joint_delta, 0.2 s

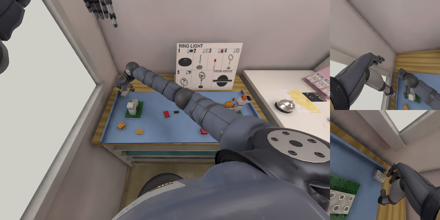R joints 63 4 -51 49 48 -58 -25, 726 -16 913, 18 -14 -97, 61 80 0, 27, tips 16 18 106, 16 76 107, 6 44 74, -10 40 66, -22 39 59. L joints 115 -7 -76 41 67 -96 55, 650 -45 1311, 0 0 -100, -98 -18 0, 96, tips 15 12 123, 21 -106 124, 4 -106 125, -13 -107 122, -28 -104 102. Torso joints 726. Head -24 53. Camera 118 -29 1429, 55 -24 -80, -40 -92 0

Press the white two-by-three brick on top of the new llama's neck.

R501475497431488554477500t500500500i500500500m500500500l500500500
